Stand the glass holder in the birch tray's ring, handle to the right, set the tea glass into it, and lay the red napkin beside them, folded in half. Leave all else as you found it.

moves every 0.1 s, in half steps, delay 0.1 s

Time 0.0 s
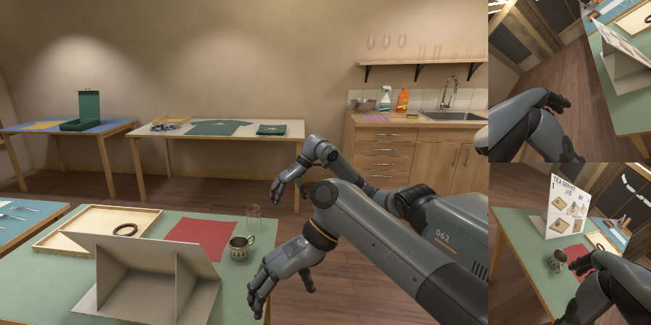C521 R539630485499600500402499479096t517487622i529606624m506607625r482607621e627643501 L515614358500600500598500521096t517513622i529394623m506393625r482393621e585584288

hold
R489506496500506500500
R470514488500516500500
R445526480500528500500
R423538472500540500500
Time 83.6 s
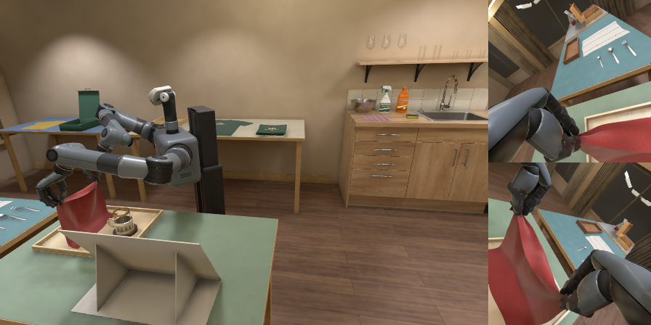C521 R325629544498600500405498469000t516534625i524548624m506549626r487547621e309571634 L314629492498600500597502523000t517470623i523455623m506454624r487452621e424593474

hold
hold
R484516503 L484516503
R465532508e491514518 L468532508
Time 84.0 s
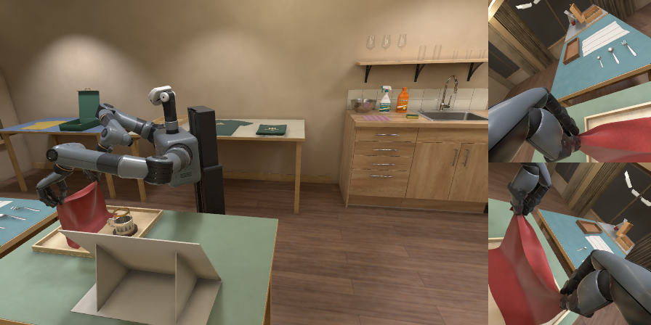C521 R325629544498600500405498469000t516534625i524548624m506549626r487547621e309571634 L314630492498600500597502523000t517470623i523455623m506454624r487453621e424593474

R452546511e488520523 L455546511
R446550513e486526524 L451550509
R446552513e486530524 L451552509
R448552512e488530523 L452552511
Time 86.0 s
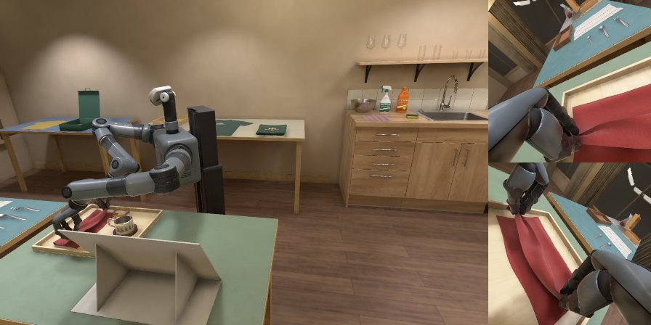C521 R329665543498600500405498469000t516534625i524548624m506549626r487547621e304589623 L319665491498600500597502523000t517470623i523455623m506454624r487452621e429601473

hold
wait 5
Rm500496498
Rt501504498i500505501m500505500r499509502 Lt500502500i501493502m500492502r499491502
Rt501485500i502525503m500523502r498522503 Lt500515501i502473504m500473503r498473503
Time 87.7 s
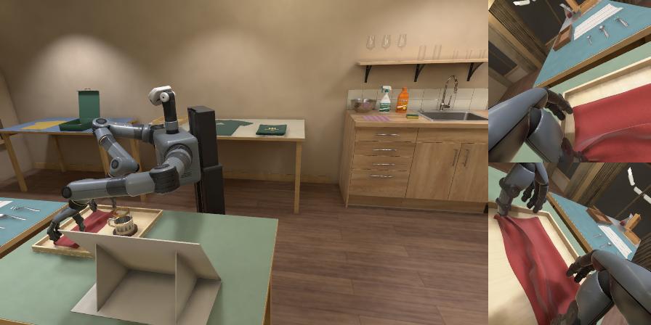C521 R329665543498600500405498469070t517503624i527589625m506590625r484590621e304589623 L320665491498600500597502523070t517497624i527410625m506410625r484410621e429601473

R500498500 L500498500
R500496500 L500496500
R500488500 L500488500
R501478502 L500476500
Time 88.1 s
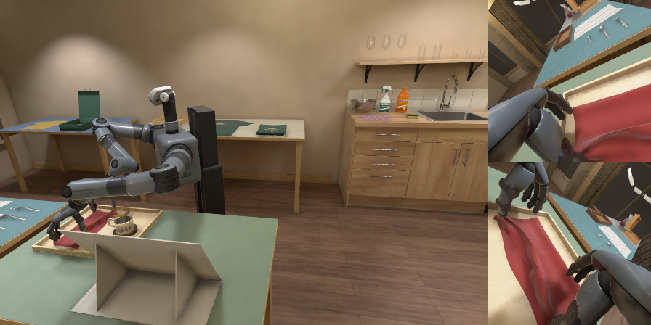C521 R328664543498600500405498469070t517503624i527589625m506590625r484590621e304588623 L320664491498600500597502523070t517497624i527410625m506410625r484410621e429600473

R501460502 L500458500e503480503
R500442500 L500442500
R500422500e508458519 L500422500
R500406500e512452521 L501408502
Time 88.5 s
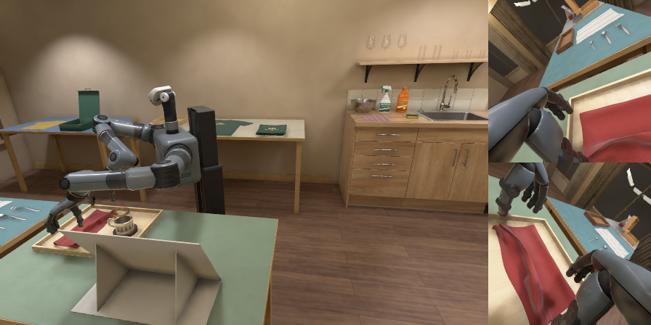C521 R329652543498600499405498469070t517503624i527589625m506590625r484590621e305582626 L319652491498600500597502523070t517497624i527410625m506410625r484410621e430596473

R500400500e513454523 L501400502
R500402500e515458521 L501402502
R499418498e514464517 L500418500
R499438498 L500438500
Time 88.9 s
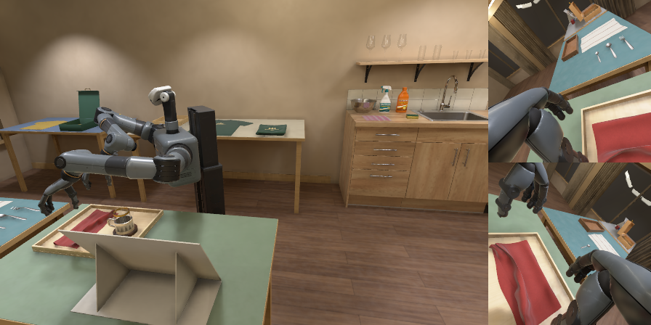C521 R329632543498600499405498469070t517503624i527589625m506590625r484590621e309573631 L320632491498600500597502523070t517497624i527410625m506410625r484410621e430591474

R500466500 L500466500
hold
hold
hold
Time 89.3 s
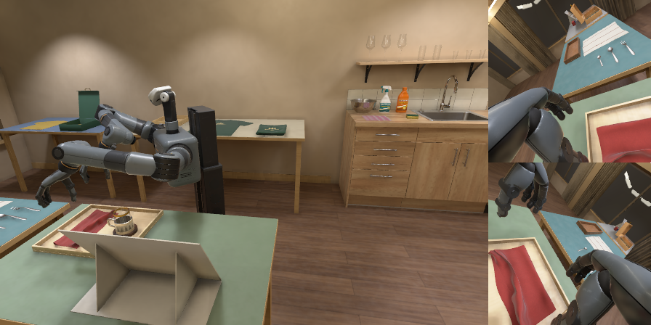C521 R329627543498600500405498469070t517503624i527589625m506590625r484590621e309571632 L320627490498600500597502523070t517497624i527410625m506410625r484410621e430591475

R500500500
hold
hold
hold
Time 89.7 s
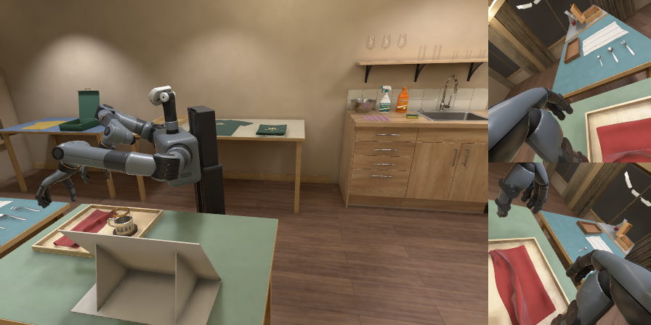C521 R329627543498600500405498469070t517503624i527589625m506590625r484590621e309571632 L320627490498600500597502523070t517497624i527410625m506410625r484410621e430591475

hold
hold
hold
hold
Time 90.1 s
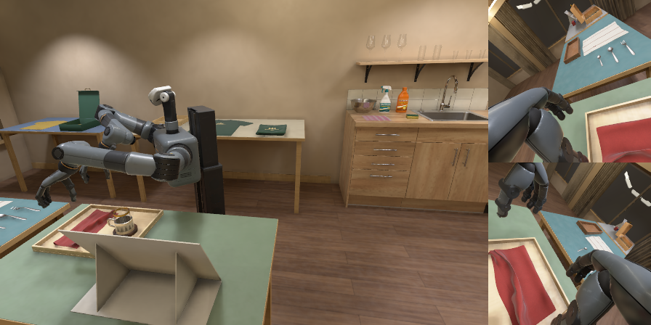C521 R329627543498600500405498469070t517503624i527589625m506590625r484590621e309571632 L320627490498600500597502523070t517497624i527410625m506410625r484410621e430591475

done
